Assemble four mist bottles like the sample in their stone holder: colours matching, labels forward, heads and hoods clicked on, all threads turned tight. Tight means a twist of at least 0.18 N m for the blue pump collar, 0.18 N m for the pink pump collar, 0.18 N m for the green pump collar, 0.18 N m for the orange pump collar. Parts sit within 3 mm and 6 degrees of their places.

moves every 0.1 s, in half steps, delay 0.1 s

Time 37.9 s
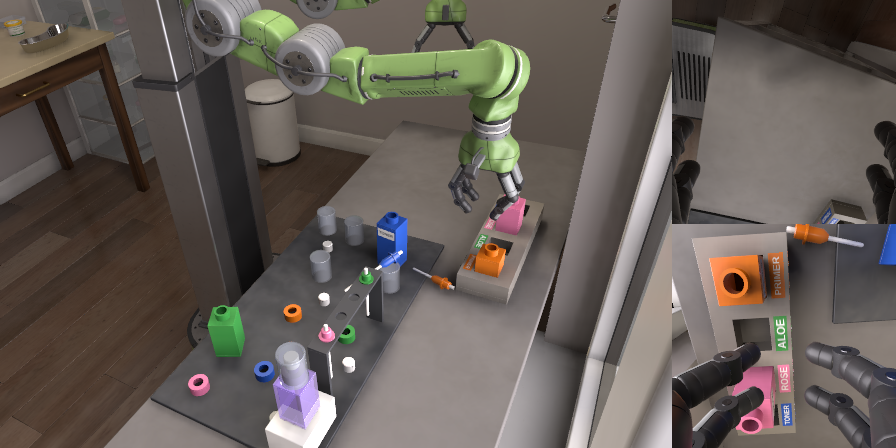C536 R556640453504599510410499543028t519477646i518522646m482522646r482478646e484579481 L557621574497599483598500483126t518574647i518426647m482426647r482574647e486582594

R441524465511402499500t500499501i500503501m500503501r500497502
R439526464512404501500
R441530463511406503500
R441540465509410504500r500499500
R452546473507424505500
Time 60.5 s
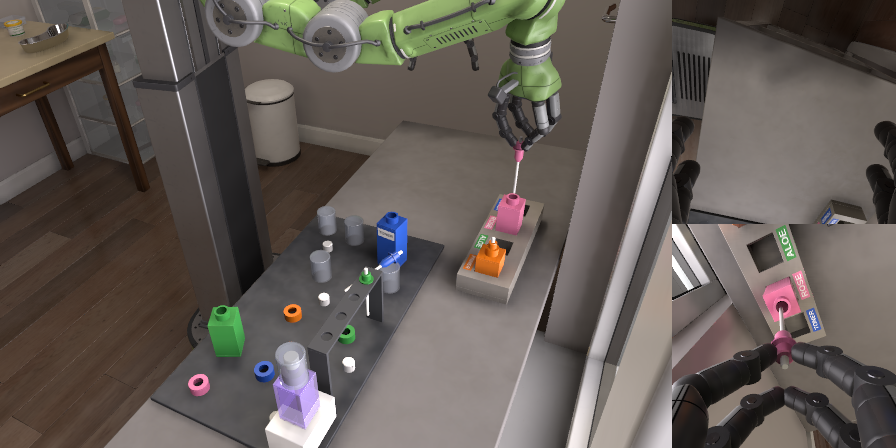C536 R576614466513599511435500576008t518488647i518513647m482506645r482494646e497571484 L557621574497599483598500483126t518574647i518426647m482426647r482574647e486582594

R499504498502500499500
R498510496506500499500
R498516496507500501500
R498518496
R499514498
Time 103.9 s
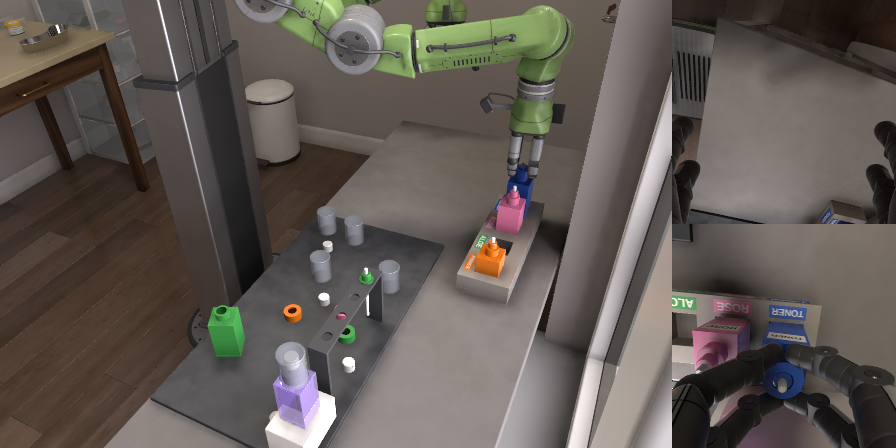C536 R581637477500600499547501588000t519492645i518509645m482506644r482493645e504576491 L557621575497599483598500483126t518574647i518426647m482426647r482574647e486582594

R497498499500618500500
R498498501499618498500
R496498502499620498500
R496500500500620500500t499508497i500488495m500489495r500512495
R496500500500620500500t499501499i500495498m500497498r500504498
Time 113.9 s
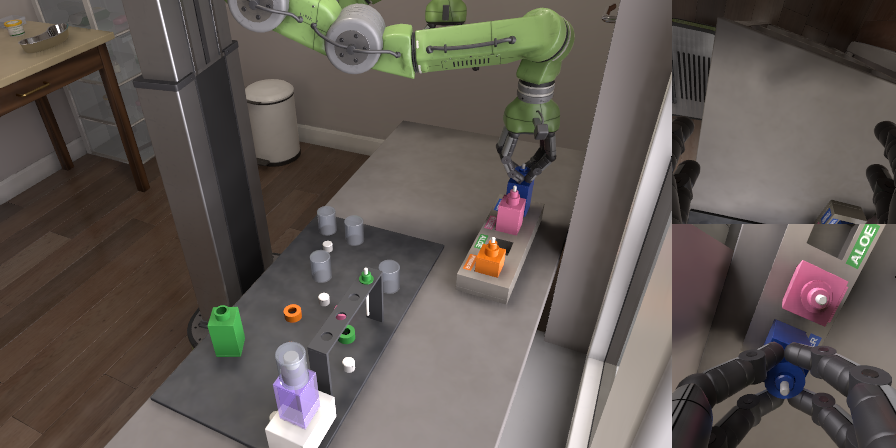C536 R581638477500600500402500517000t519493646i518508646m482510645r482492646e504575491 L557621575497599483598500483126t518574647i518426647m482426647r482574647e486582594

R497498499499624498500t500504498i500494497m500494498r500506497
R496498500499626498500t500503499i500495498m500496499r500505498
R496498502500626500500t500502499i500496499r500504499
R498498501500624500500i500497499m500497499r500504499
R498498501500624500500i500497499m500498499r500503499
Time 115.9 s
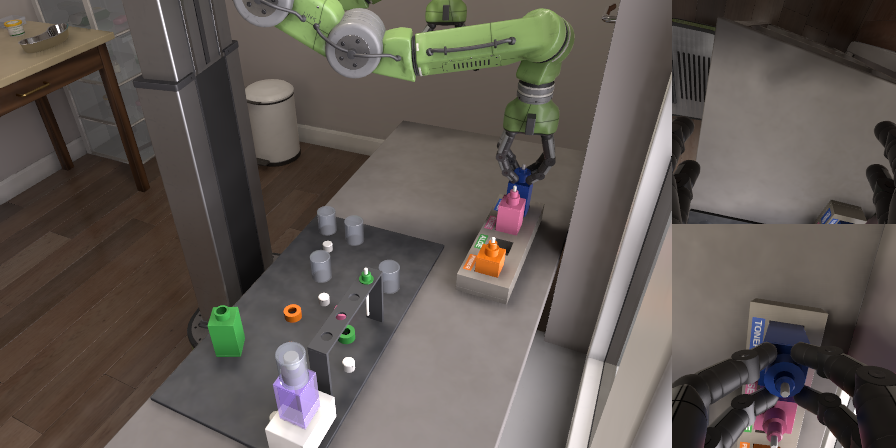C536 R580639477500600500598500480012t519486647i518514646m482516646r482486646e504577491 L557622575497599483598500483126t518574647i518426647m482426647r482574647e486582594

R497498499501374502500
R497500499501374502500
R498498501500376500500r500501500
R496500502500376500500
R498496501500374500500
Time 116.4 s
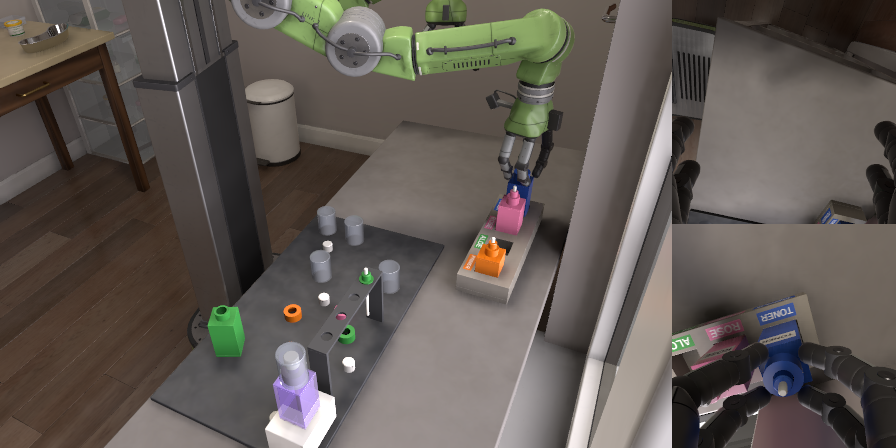C536 R580639477500600500561500579021t519481647i518518646m482518646r482481646e504577491 L557622575497599483598500483126t518574647i518426647m482426647r482574647e486582594

R497498499501374502500
R497498499501376502500
R497498499500376500500
R496498500500376500500
R497498499500374500500
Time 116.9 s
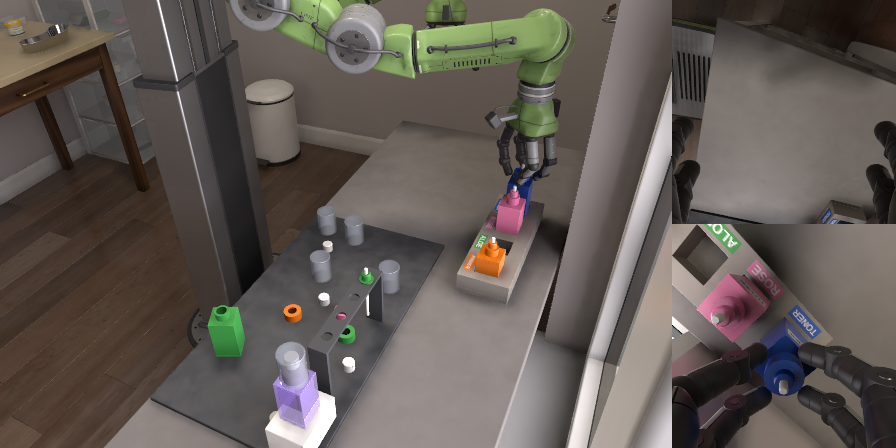C536 R581639477500600500456500590021t519481647i518518646m482518646r482482646e504575491 L557622575497599483598500483126t518574647i518426647m482426647r482574647e486582594

R497498499500374500500
R498498501500376500500
R496498502500376500500
R498498501500374500500
R497500499500376500500
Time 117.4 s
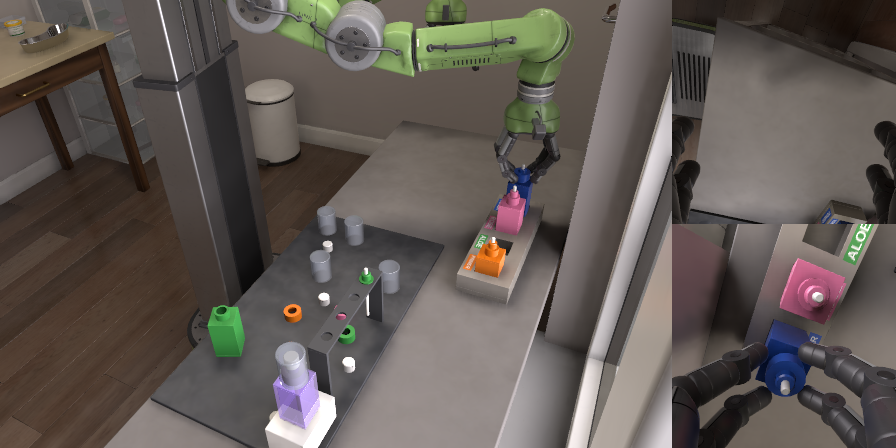C536 R581638477500600500400500499021t519481647i518518646m482518646r482482646e504574491 L557621575497599483598500483126t518574647i518426647m482426647r482574647e486582594

R497498499500376500500t500505500i500496500m500496500r500505500
R496498500500376500500
R496498500500396500500t500505500i500496500m500496500r500505500
R497498499500444500500t500505500i500496500m500496500r500505500
R497498499i500496500m500496500
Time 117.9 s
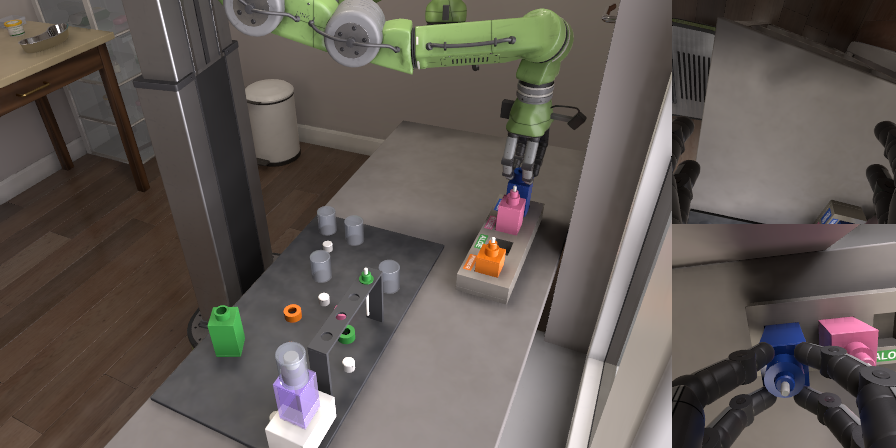C536 R580639477500600500452500412012t519486647i518515646m482514646r482487647e504572491 L557622575497599483598500483126t518574647i518426647m482426647r482574647e486582594

Ri500496500m500496500
R498498501500500500500t500502499i500497499m500497499r500504498
R498498501t500507497i500491496m500490496r500511495
Rt500511495i500485493m500484493r500517492
Rt499507496i500490495m500490495r500511495
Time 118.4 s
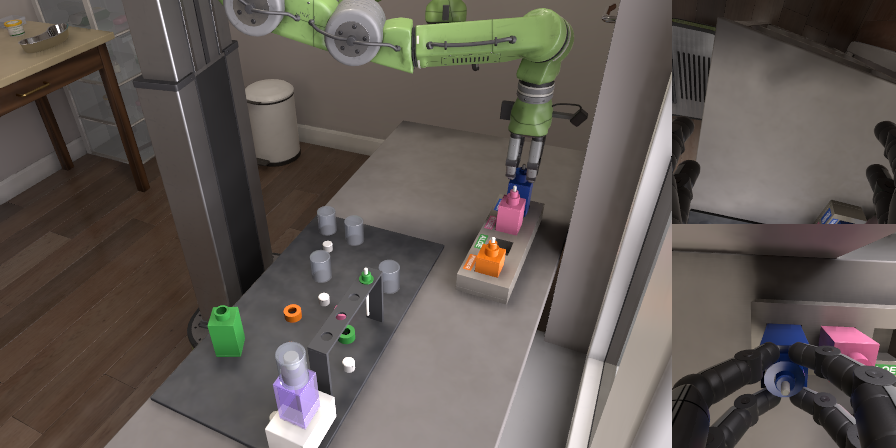C536 R581638477500600500459500409004t519491646i518511646m482511646r482490646e504572491 L557622575497599483598500483126t518574647i518426647m482426647r482574647e486582594

Rt499505497i500491496
hold
hold
R496496500500546500500
R496498500500592500500
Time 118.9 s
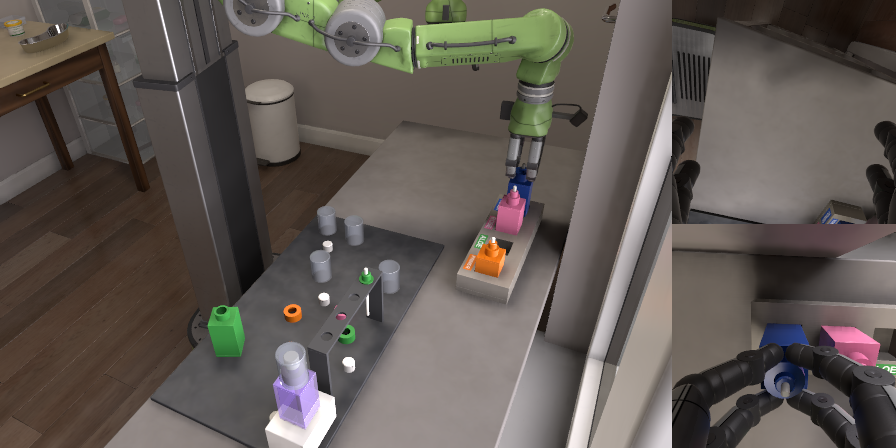C536 R581639477500600500459500409001t519492645i518509645m482509645r482492645e504572491 L557621575497599483598500483126t518574647i518426647m482426647r482574647e486582594

R498498501500616500500i500491496m500491496r500511495
R498498501499616498500t500507497i500489495m500489495r500512494
R498498501499618498500t500509496i500488494m500487494r500514493
R496498500500618500500i500487494m500486494r500514493
R497498499500616500500
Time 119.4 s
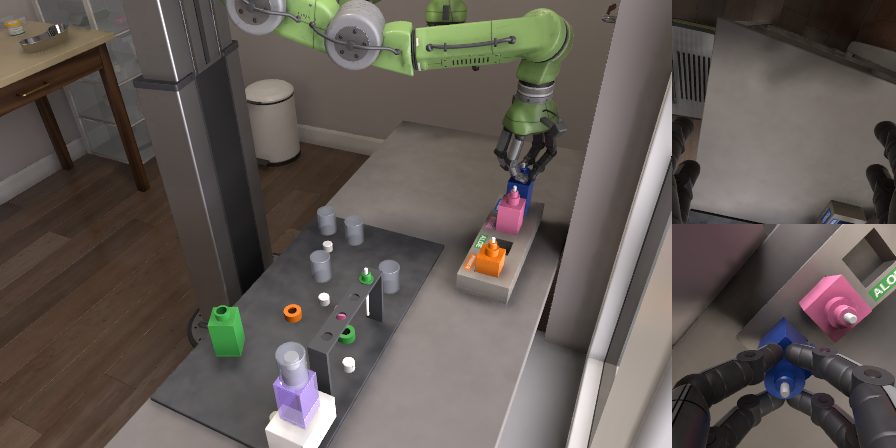C536 R580639477500600500402500479000t519493645i518509644m482509645r482493645e504574491 L557622575497599483598500483126t518574647i518426647m482426647r482574647e486582594

R497498499499616498500
R498498501499618498500
R498498501500618500500
R497498499500618500500
R496498500500616500500
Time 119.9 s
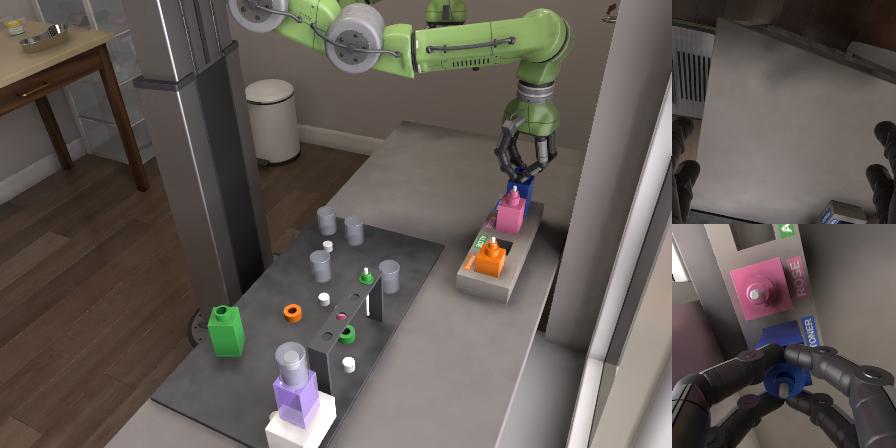C536 R581639477500600500433500574000t519493645i518508644m482508645r482493645e504575491 L557621575497599483598500483126t518574647i518426647m482426647r482574647e486582594

R496498500499616498500
R498498501499616498500
R498498501502618499500
R498498501502618499500
R497498499500618500500
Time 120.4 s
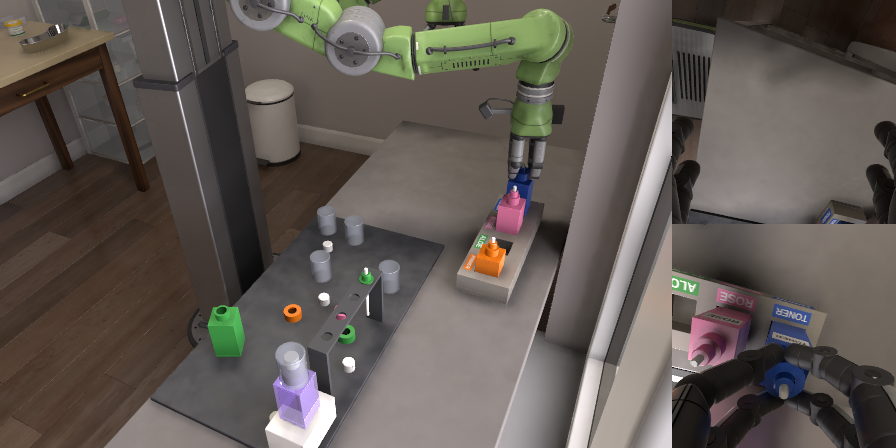C536 R581639477500600500530500595000t519493645i518508644m482508645r482493645e504576491 L557621575497599483598500483126t518574647i518426647m482426647r482574647e486582594

R496498500500616500500
R496498500500616500500
R497498499499616498500
R498498501499618498500t499504498i500493497m500493496r500508496
R498498501500610500500t499495500i500502500m500502500r500498500
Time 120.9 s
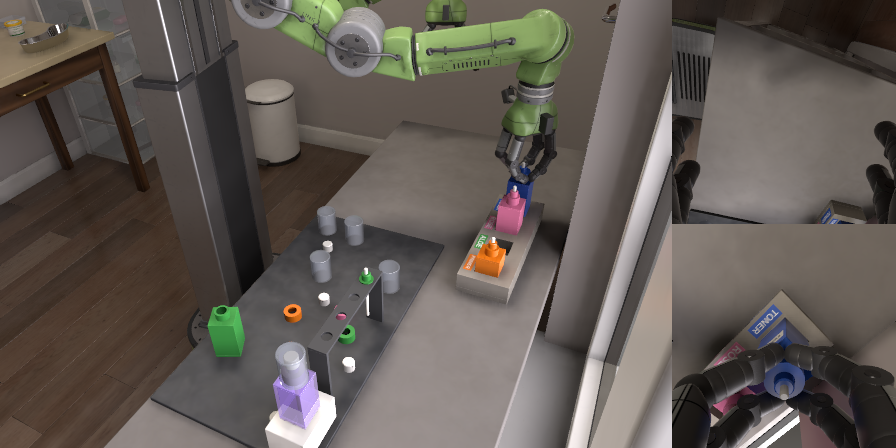C536 R580639477500600500598500522000t519493645i518508644m482508645r482493645e504577491 L557622575497599483598500483126t518574647i518426647m482426647r482574647e486582594

R497498499500570500500t499490502i500509502m500509502r500490502
R497498499500520500500t500490502i500510502m500509502r500489502
R496498500500462500500t500492502i500510503m500508502r500489502
R496498502500420500500t500497500i500505501m500504500
R496500500500398500500i500501500m500501500r500499500
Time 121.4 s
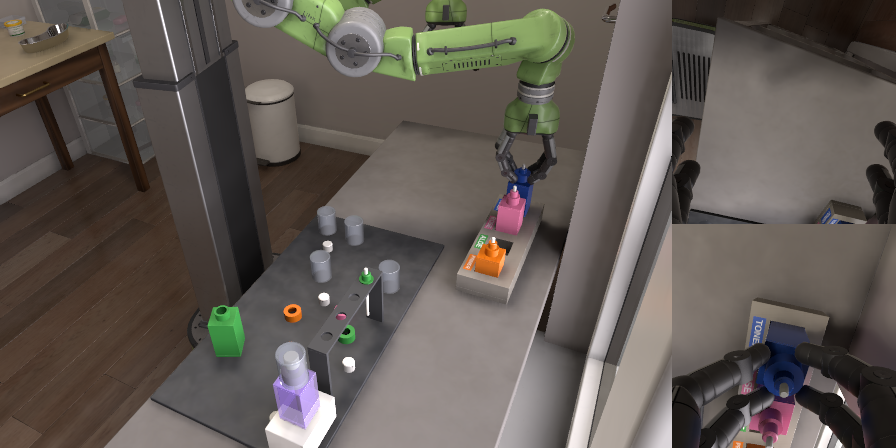C536 R581639477500600500598500481019t518482647i518517646m482517647r482483647e504577491 L557622575497599483598500483126t518574647i518426647m482426647r482574647e486582594

R497498499500392500500t500501500
R497498499500392500500t500501500
R498498501500394500500
R498500501501394502500
R498498501501392502500t500503500i500497500m500497500r500503500
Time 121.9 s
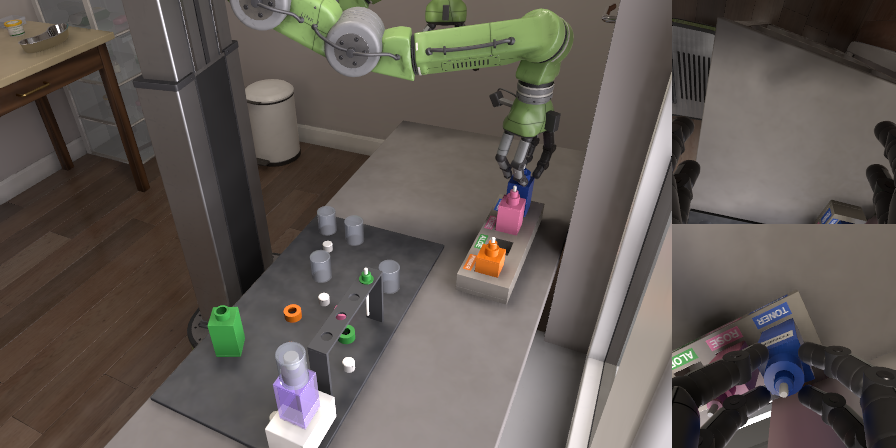C536 R580639477500600500573500568020t518482647i518519647m482518647r482481647e504577491 L557622575497599483598500483126t518574647i518426647m482426647r482574647e486582594

R497496499500392500500t500505500i500495500m500495500r500505500
R496498500500400500500t500505500i500495500m500495500r500505500
R497498499500436500500t500505500i500495500m500495500r500505500
R497498499500474500500t500504500i500495500m500495500r500505500
R497498499t500503499i500495498m500495498r500506498
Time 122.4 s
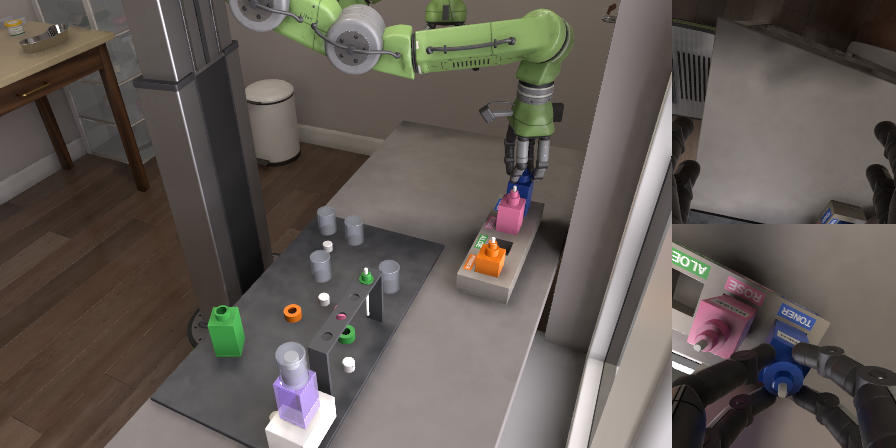C536 R580639477500600500498500600010t518488647i518513647m482513647r482486647e504576491 L557621575497599483598500483126t518574647i518426647m482426647r482574647e486582594

Rt500507497i500490495m500489495r500511495
R498498501500504500500t500510495i500486493m500484492r500515492
R498500501500516500500i500487494
R498500501500530500500r500514494
R497500499499538498500t500508496i500487494m500486494r500515494
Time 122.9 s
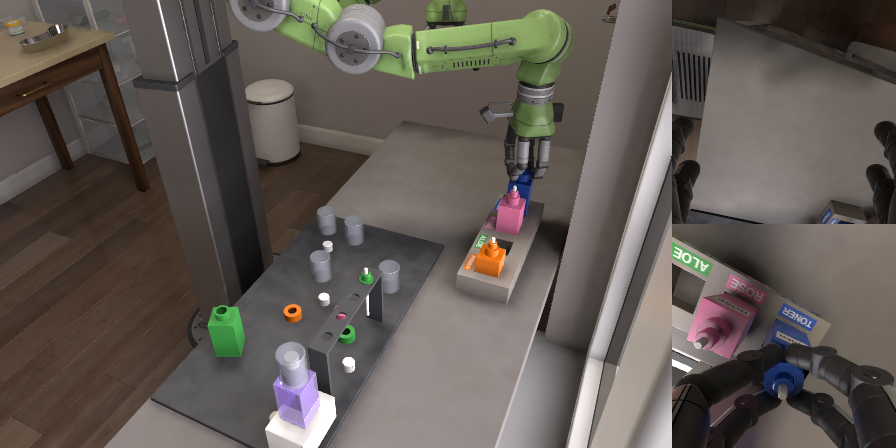C536 R581639477500600500500500600000t519492645i518508644m482509645r482491645e504575491 L557622575497599483598500483126t518574647i518426647m482426647r482574647e486582594

R497498499499540498500
R496498500500538500500
R497498499500538500500t499508496i500487494m500485493r500514493
R497498499500540500500
R497496499500540500500t499509496
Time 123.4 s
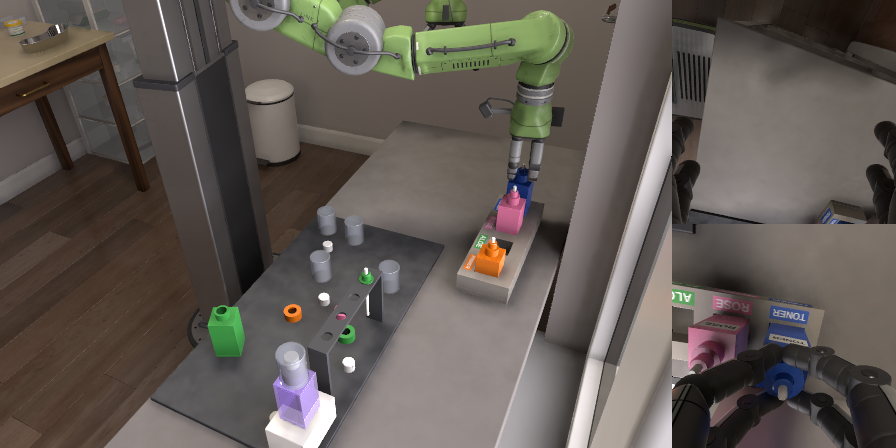C536 R580639477500600500533500594000t519493645i518506644m482508645r482492645e504576491 L557622575497599483598500483126t518574647i518426647m482426647r482574647e486582594

R497496499500540500500
R497496499499540498500
R497496499499540498500
R497496499499538498500
R497496499499530498500
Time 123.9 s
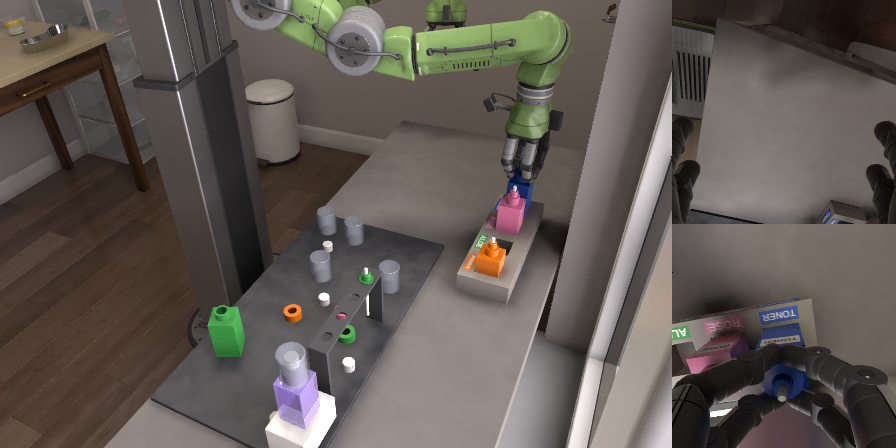C536 R580639478500600500563501578000t519492645i518504643m482509645r482493645e504576491 L557622575497599483598500483126t518574647i518426647m482426647r482574647e486582594

R497496499499522498500r500513494
R497498499500496500500
hold
hold
hold
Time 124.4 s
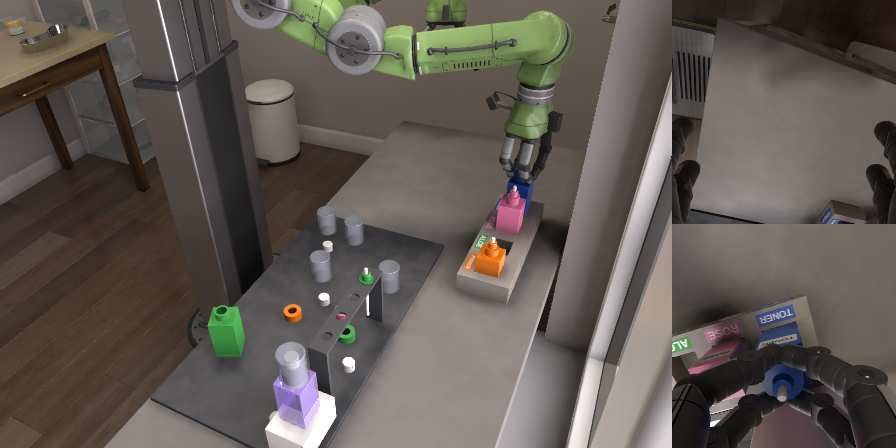C536 R580639477499600500569500572000t519493645i518504644m482509645r482494645e505576491 L557621575497599483598500483126t518574647i518426647m482426647r482574647e486582594

hold
R497496499499486498500t500509496i500490495m500485493
R496494497499472498500t500504498i500496498m500491496r500507496
R497494499499470498500t500493500i500508501m500504500r500494500
R497494499499478498500t499488502i500514503m500510502r500489502
R496498500500488500500t499488502i500515503m500512502r500488502
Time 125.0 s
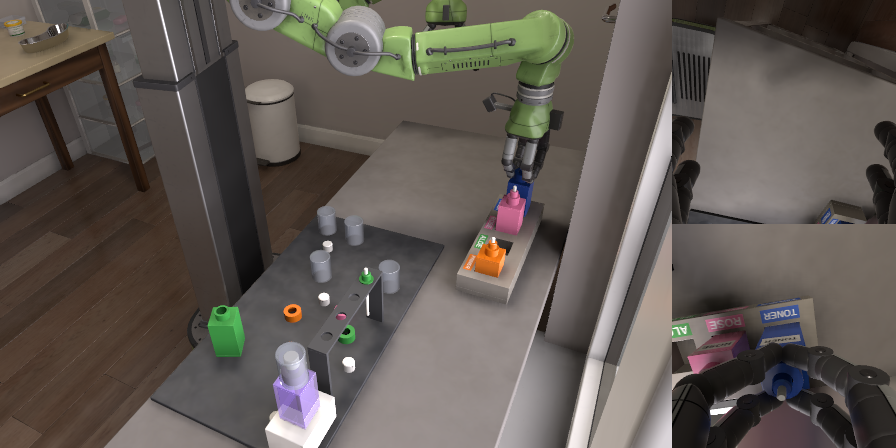C536 R581639477500600500557500582000t519492645i518506644m482509645r482491645e504576491 L557622575497599483598500483126t518574647i518426647m482426647r482574647e486582594

Ri500513503m500510502r500490502
Ri500510501m500506500r500496500
R498498501t500500501i500505500m500503500
Rt500501500i500499500m500499500r500501500
Ri500496500m500497500
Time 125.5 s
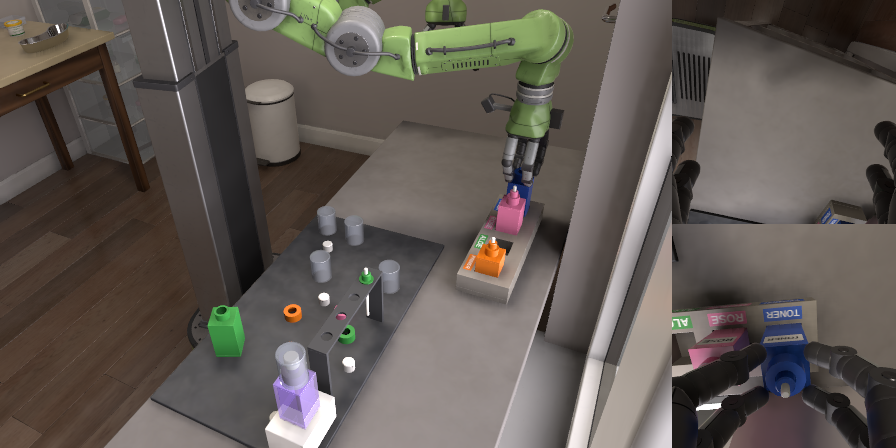C536 R580639477500600500553500585027t518480647i518523647m482522647r482480647e504576491 L557622575497599483598500483126t518574647i518426647m482426647r482574647e486582594

hold
R496492500
R496470500
R489450497t500499500
R473446487499500498500
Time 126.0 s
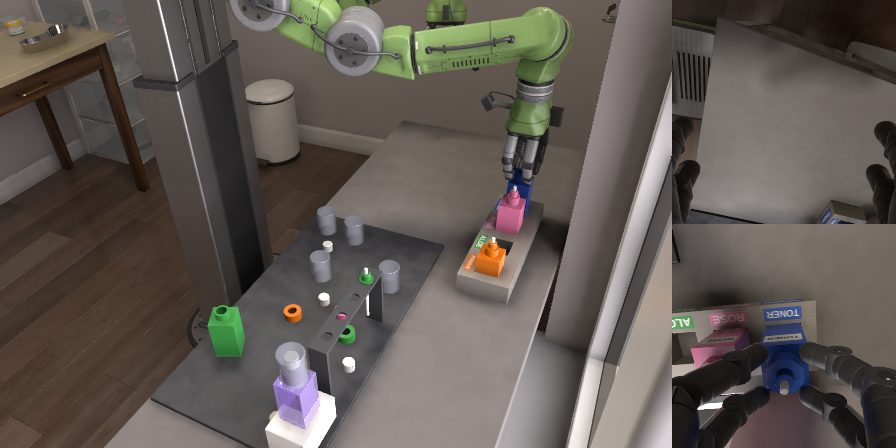C536 R580637477500600500553500585022t518481647i518519647m482519647r482481647e504576491 L557622575497599483598500483126t518574647i518426647m482426647r482574647e486582594

R450458476498502496500t500498500i500501500m500501500r500499500
R424474462498502496500t500499500
R406486454498502496500t500498500i500502500m500502500r500498500
R397494448495504496500t500499500
R396498446495504496500t500498500i500502500m500503500r500497500
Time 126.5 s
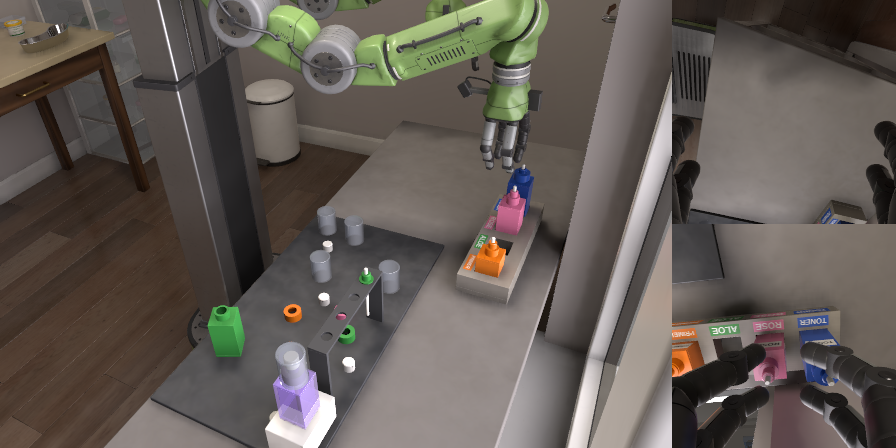C536 R567627470504600498554499584025t518479647i518520647m482520647r482480647e491585490 L557622575497598483598500483126t518574647i518426647m482426647r482574647e486582594

R397504448495504496500i500502500m500502500
R397506448495504496500t500498500i500503500m500503500r500497500
R397508448493504495500
R397510448493504495500t500497500i500503500m500503500r500497500
R397514448495504494500t500498500
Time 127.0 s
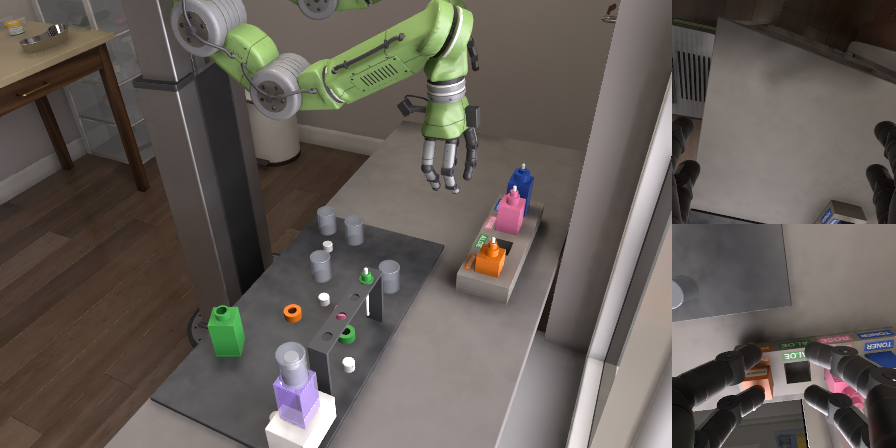C536 R541627456511599494557499582031t518477647i518524647m482524647r482476647e469595490 L557621574497599483598500483126t518574647i518426647m482426647r482574647e486582594

R397516448495504494500t500497500i500502500m500502500r500498500
R397516448493504495500i500502500m500502500
R397518449493504495500t500498500i500503500m500503500r500498500
R397520449492506493500m500502500
R399524448492506493500t500499500
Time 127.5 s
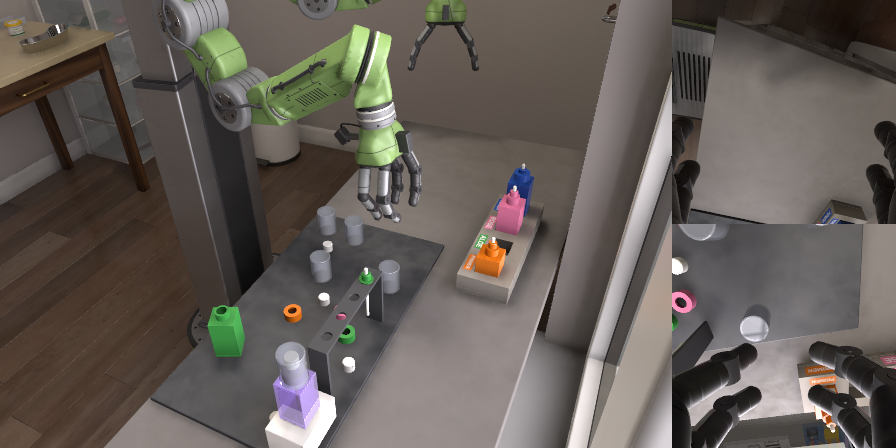C536 R515631442517598488559499581037t518473647i518527647m482527647r482474647e450601494 L557621574497599483598500483126t518574647i518426647m482426647r482574647e486582594

R400526450495504494500
R400530450495504494500
R402534449493504495500
R406540452493504495500
R413548453494504496500
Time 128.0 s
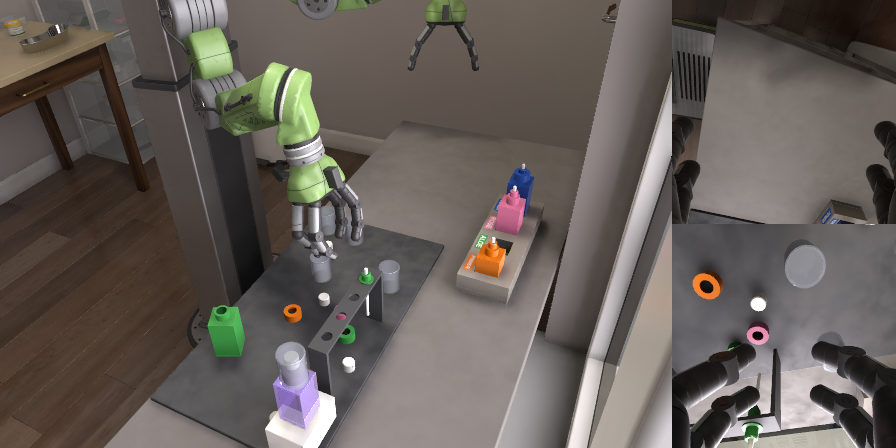C536 R490638429524596482562499578040t518472647i518528647m482528647r482472647e439604503 L557621574497599483598500483126t518574647i518426647m482426647r482574647e486582594

R422558457494504496500
R444562466
R468556478497502499500
R486534489
hold
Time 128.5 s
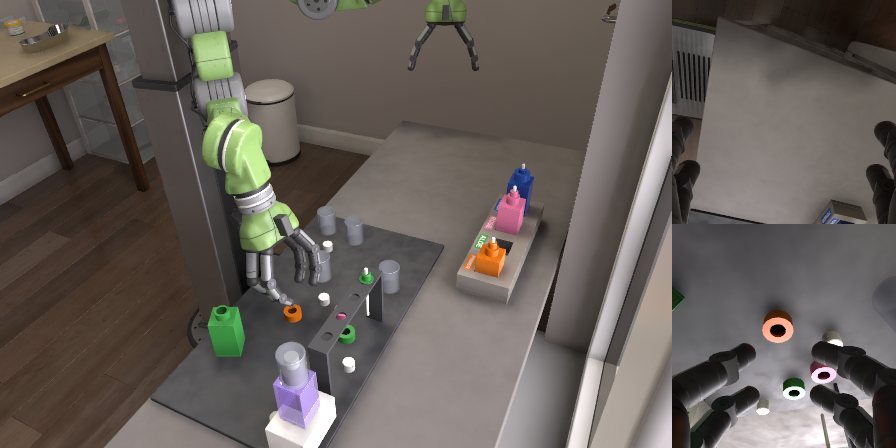C536 R474652419527594479564499577040t518472647i518528647m482528647r482472647e438606506 L557621574497599483598500483126t518574647i518426647m482426647r482574647e486582594

hold
hold
hold
hold
R501500502
hold
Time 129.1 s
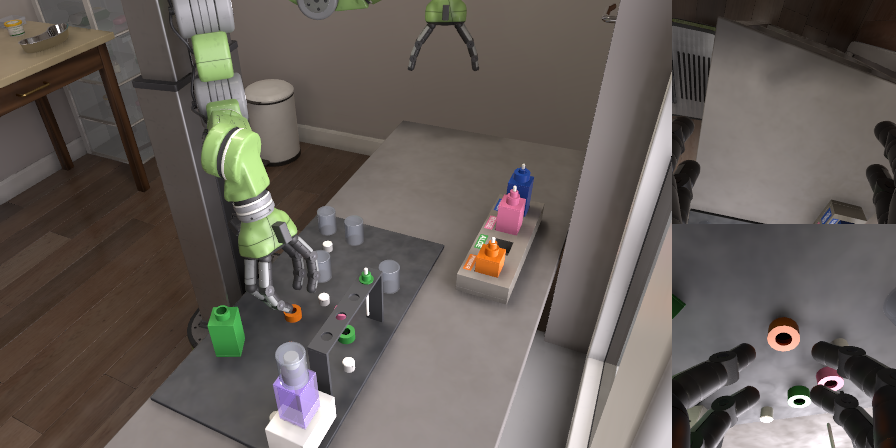C536 R473654418526594478564500577040t518472647i518528647m482528647r482472647e438606506 L557621574497599483598500483126t518574647i518426647m482426647r482574647e486582594

hold
R500502500
R503518496
R506534495t500503500i500496500m500497500r500504500
R508538494t500509500i500491500m500491500r500509500
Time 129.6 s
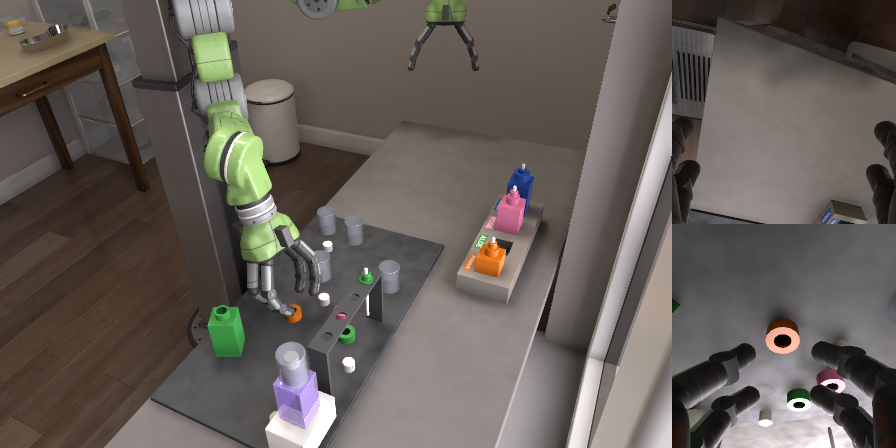C536 R474657418526594478564500577040t518472647i518528647m482528647r482472647e438606505 L557621574497599483598500483126t518574647i518426647m482426647r482574647e486582594

R506532495t500507500i500493500m500494500r500506500
R501518497t500505499i500492498m500492498r500508498
Rt500509497i500485495m500485495r500515495
Rt500514495i500478492m500480492r500521492
Rt500514495i500480493
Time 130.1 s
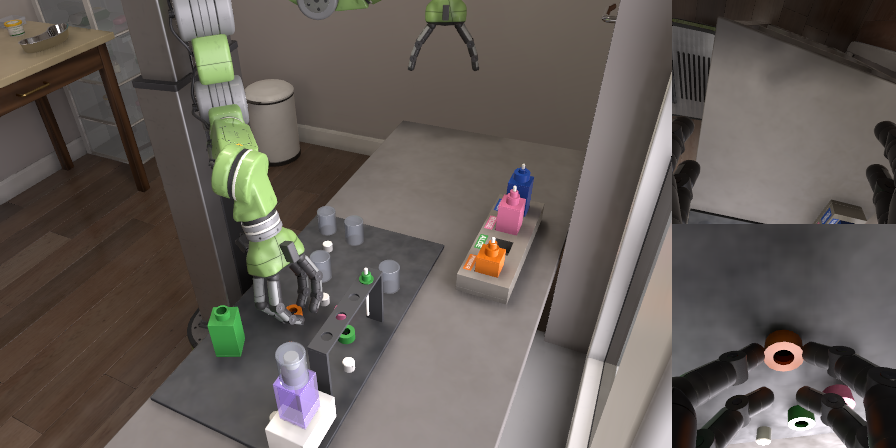C536 R475662417526594478564500577024t518480646i518520646m482513644r482488644e439607504 L557621574497599483598500483126t518574647i518426647m482426647r482574647e486582594

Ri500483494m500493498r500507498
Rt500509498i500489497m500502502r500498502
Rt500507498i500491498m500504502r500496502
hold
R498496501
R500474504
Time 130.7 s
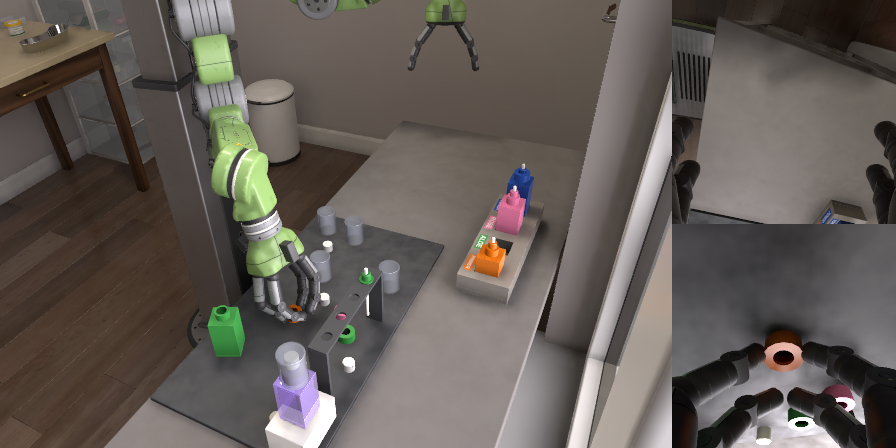C536 R475662417526594478564500577024t518480647i518520647m482510643r482491644e439607505 L557621574497599483598500483126t518574647i518426647m482426647r482574647e486582594

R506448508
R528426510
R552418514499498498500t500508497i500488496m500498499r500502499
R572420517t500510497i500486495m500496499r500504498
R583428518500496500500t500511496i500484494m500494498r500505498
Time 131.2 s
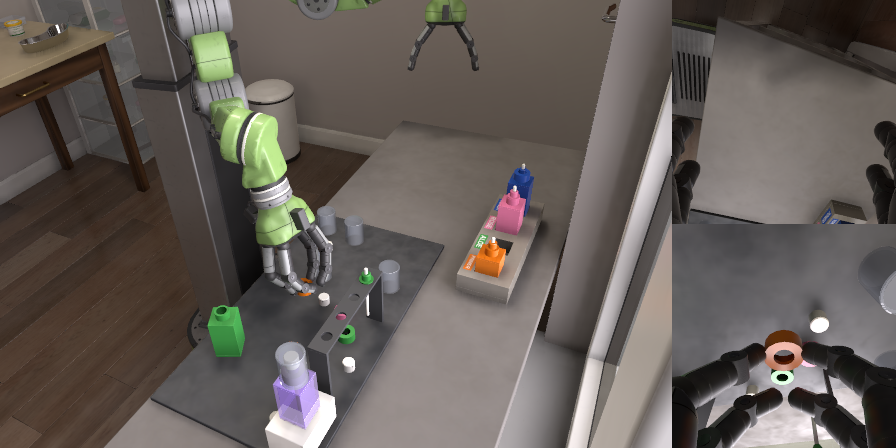C536 R482647419527594478564500577024t518480646i518520647m482510643r482491643e439606504 L557621574497599483598500483126t518574647i518426647m482426647r482574647e486582594

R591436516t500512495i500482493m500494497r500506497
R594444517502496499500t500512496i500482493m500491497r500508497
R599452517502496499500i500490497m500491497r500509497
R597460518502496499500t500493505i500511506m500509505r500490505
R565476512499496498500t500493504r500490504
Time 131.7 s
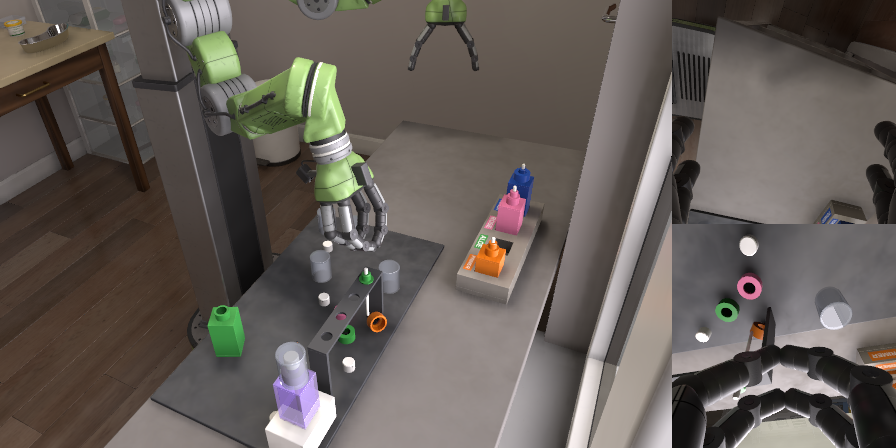C536 R507632424526594479562500579000t518492643i518504642m482506643r482494643e445604494 L557621574497599483598500483126t518574647i518426647m482426647r482574647e486582594

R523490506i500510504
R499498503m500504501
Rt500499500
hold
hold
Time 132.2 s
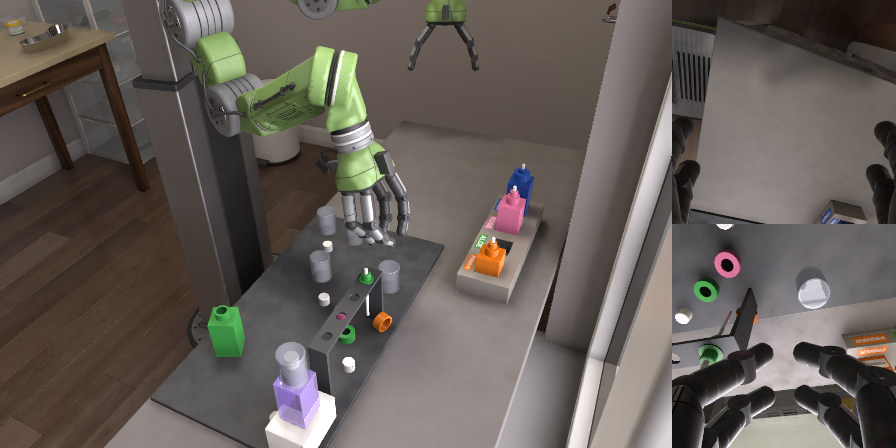C536 R512630425527594479561500579014t518485647i518515647m482515647r482485646e449603491 L557621574497599483598500483126t518574647i518426647m482426647r482574647e486582594

hold
R482482496500506500500t500498500i500502500m500501500r500498500
R461466489500514500500t500497500i500503500m500502500r500497500
R431466479500524500500t500495500i500505500m500505500r500495500
R410480474500532500500t500498500i500503500m500503500r500498500
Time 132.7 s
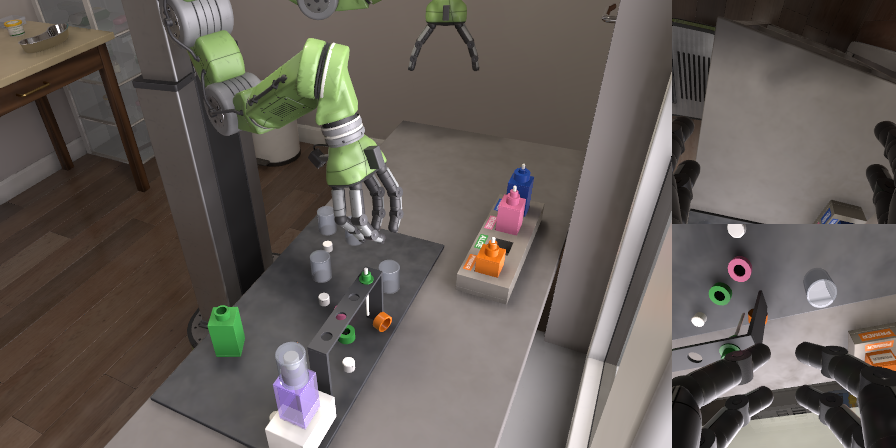C536 R507626423526594477566500575018t518482647i518517647m482517647r482483646e448602492 L557622574497599483598500483126t518574647i518426647m482426647r482574647e486582594

R402494472500538500500t500494500i500506500m500506500r500494500
R407500472500540500500t500498500i500503500m500503500r500497500
R412506473501540502500t500493500i500507500m500507500r500493500
R417508473501540502500t500498500i500502500m500503500r500498500
R417510473499542503500t500493500i500507500m500507500r500493500
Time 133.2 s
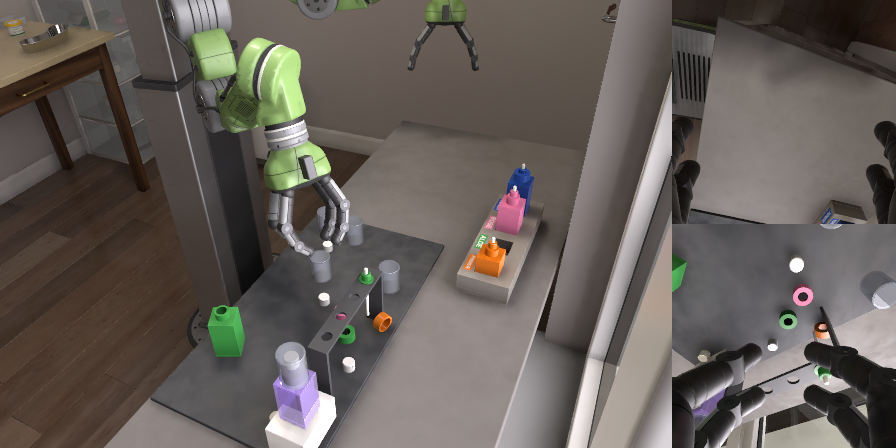C536 R484625415518594470587499549032t518475647i518524647m482524647r482476646e443603495 L557621574497599483598500483126t518574647i518426647m482426647r482574647e486582594

R417510473499542503500t500498500i500502500m500502500r500498500
R415512474500540500500t500493500i500507500m500507500r500493500
R412514473500540500500i500506500r500494500
R408522469499540503500r500495500
R409530468499538503500
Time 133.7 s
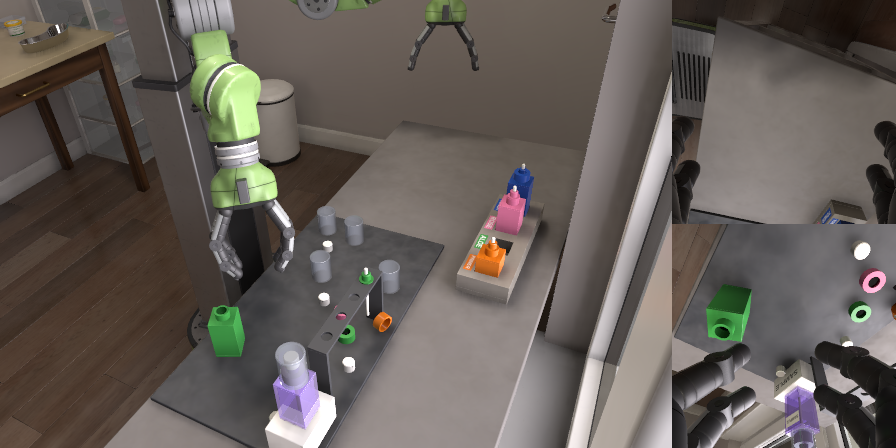C536 R461629408506594466599499515047t518468647i518532647m482531647r482468647e441604496 L557621574497599483598500483126t518574647i518426647m482426647r482574647e486582594

R426540470498530501500
R448544477500520500500
R474528489501510502500
R492510497
hold
